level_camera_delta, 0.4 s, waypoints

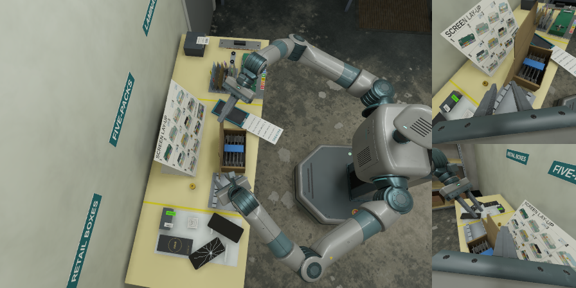R -57 1039 481, -55 56 -62, -75 0 66, 0. L -63 1156 253, -35 80 49, 85 6 52, 41. Base. Camera 1360, -7 94 34, 100 7 0

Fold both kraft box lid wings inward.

R452536432506496496501 L490508502493539495481 B500500500
